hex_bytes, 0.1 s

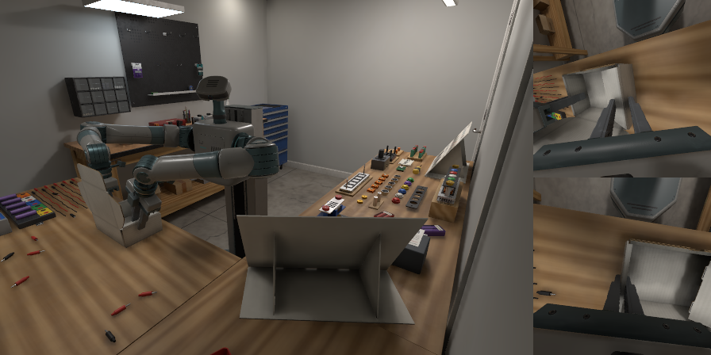R -630 534 983, -2 100 -1, 80 1 -60, 9. L -460 493 859, -40 86 31, 69 51 -52, 30. Base. Camera 569, 0 36 93, 100 1 0

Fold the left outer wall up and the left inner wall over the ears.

800800800800800800F787FF8018546557F7805C91800800800
